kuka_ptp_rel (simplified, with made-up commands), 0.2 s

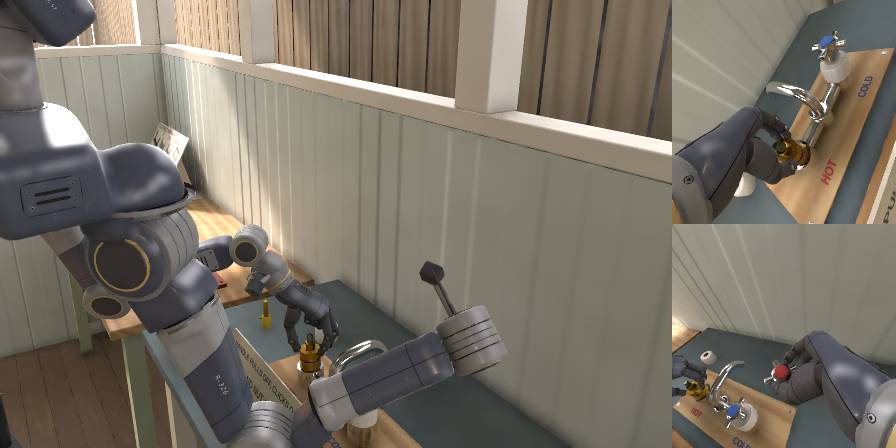R joints 53 30 -9 88 60 -97 -2, 480 -347 220, 8 71 -70, 99 -11 0, 13, tips 15 27 124, 16 64 125, 6 45 62, -10 43 55, -22 42 51. L joints 11 29 -53 90 25 -69 -1, 468 -50 96, 0 0 -100, -69 73 0, 33, tips 15 -22 124, 24 -69 125, 6 -70 125, -10 -43 56, -22 -42 51. Torso joints 709. Base. Camera -197 -841 740, 64 69 -35, 73 -68 0

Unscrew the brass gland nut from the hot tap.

R: PTP_REL {A1 -0.01, A2 -0.02, A3 0.00, A4 0.06, A5 -0.01, A6 0.00, A7 0.03}
R: GRIP(0.2)
L: PTP_REL {A1 -7.59, A2 -1.92, A3 2.11, A4 1.34, A5 -18.42, A6 -5.57, A7 26.64}
L: GRIP(17.9)
